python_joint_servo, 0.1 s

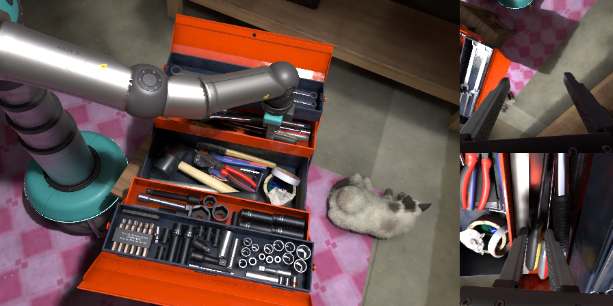R joints 68 31 -74 39 75 -72 42, 556 -301 127, 12 2 -99, 58 81 8, 24. L joints 110 37 -86 96 108 -105 62, 398 118 442, 0 0 -100, 0 100 0, 80. Torso joints 264. Camera 228 -680 897, 24 41 -88, 93 -35 9
right.servo_j([1.187, 0.545, -1.285, 0.677, 1.308, -1.249, 0.732])
right.gripper.move(0.024)
left.servo_j([1.925, 0.649, -1.494, 1.677, 1.891, -1.825, 1.080])
left.gripper.move(0.080)
torso.move(0.264)

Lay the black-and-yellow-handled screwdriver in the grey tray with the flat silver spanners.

right.servo_j([1.184, 0.549, -1.285, 0.682, 1.308, -1.247, 0.733])
right.gripper.move(0.000)
